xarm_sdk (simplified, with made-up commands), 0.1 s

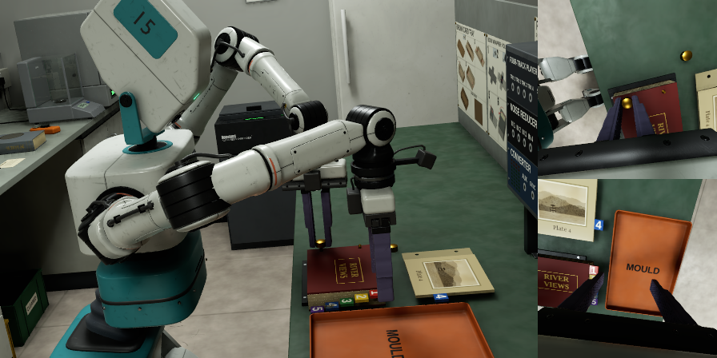R 503 -292 102, 1 0 -100, 2 -100 0, 96. L 400 -7 62, 0 0 -100, 100 -9 0, 21. Camera 443 -1336 608, -10 95 -29, 99 7 -11
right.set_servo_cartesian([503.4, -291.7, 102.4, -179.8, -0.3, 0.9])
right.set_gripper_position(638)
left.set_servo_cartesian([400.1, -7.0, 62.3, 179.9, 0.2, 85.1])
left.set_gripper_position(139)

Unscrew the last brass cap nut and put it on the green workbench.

right.set_servo_cartesian([503.5, -291.7, 102.3, -179.8, -0.3, 0.9])
left.set_servo_cartesian([415.9, 8.5, 63.5, 179.9, 0.2, 86.5])
left.set_gripper_position(0)
